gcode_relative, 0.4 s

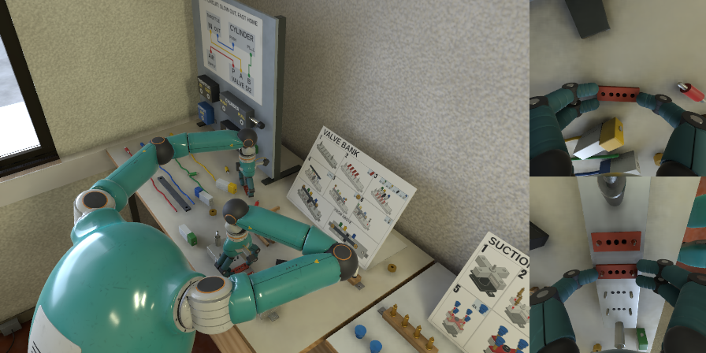R 318 -98 34, 1 -1 -100, -97 24 -2, 48, tips 0 -34 132, 12 31 130, -12 31 131. L 642 159 4, 0 1 -100, -57 -82 -1, 47, tips 0 33 130, 12 -32 131, -12 -32 131. Base. Camera -302 -701 1048, 61 50 -61, 64 -77 1

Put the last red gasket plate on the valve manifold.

T1 G91 G1 X9.3 Y-7.9 Z20.9 A0.0 B0.0 C0.0 S57.8
T1 M100 (thumb) 0.0 -3.2 4.0
T1 M100 (index) 0.0 5.7 6.7
T1 M100 (middle) 0.0 5.5 6.7
T2 G91 G1 X0.1 Y0.4 Z5.8 A0.0 B0.0 C0.0 S32.6
T2 M100 (thumb) 0.0 -0.9 1.7
T2 M100 (index) 0.0 1.3 0.2
T2 M100 (middle) 0.0 1.3 0.2
